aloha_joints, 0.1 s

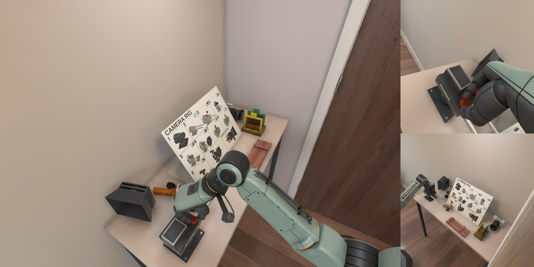R joints -26 28 94 17 -89 -24, 613 348 110, 0 0 -100, 57 82 0, 5, tips 15 38 147, 23 72 149, 8 53 77, -13 50 68. Torso joints 615. Base. Camera 311 420 704, 71 -31 -63, -47 -88 -10
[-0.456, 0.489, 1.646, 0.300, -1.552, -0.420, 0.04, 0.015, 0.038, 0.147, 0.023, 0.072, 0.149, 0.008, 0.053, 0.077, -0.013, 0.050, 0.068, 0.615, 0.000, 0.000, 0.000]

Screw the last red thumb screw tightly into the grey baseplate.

[-0.515, 0.453, 1.710, 0.103, -1.520, -0.142, 0.00, 0.025, 0.072, 0.134, 0.027, 0.040, 0.135, 0.008, 0.053, 0.076, -0.013, 0.051, 0.067, 0.615, 0.000, 0.000, 0.000]
